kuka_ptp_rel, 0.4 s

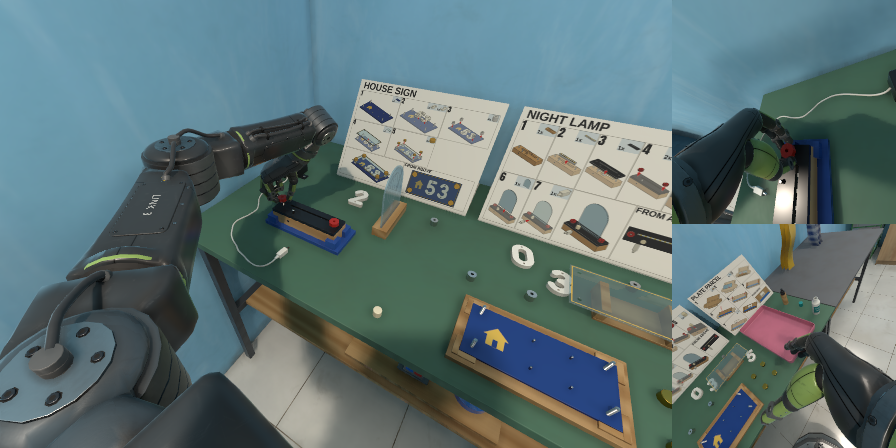R joints 77 115 -36 138 -82 76 -65, 323 -363 1107, 55 52 -65, 47 -84 -27, 96, tips 15 -12 123, 21 106 124, 4 106 125, -13 107 122, -28 104 102. L joints 87 55 -92 61 63 -110 129, 480 550 857, 0 -1 -100, 60 -80 0, 16, tips 15 -30 124, 24 -62 126, 6 -61 125, -10 -42 56, -22 -42 51. Torso joints 329. Base. Head 39 41. Camera 86 53 1306, 58 47 -66, 63 -78 0

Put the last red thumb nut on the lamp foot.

R: PTP_REL {A1 -0.05, A2 -0.11, A3 0.16, A4 -0.05, A5 0.02, A6 0.14, A7 0.05}
L: PTP_REL {A1 -1.11, A2 -0.17, A3 0.14, A4 -0.19, A5 -0.01, A6 0.87, A7 0.47}
L: GRIP(1.5)
